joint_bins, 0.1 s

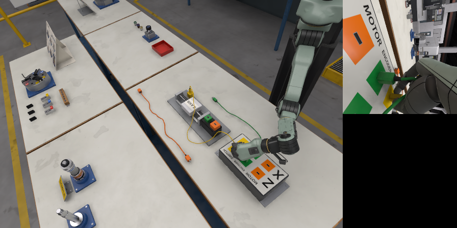R joints -14 49 71 -59 -102 1, 749 -32 972, -31 -66 -68, 90 -44 1, 0, tips 19 44 148, 27 72 151, 9 54 75, -14 52 67. Torso joints 524. Base. Camera 1284 157 1955, -41 -48 -77, -63 76 -14

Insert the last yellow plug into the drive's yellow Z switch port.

128 128 129 128 128 128 0 128 128 128 128 128 128 128 128 128 128 128 128 128 128 128 128
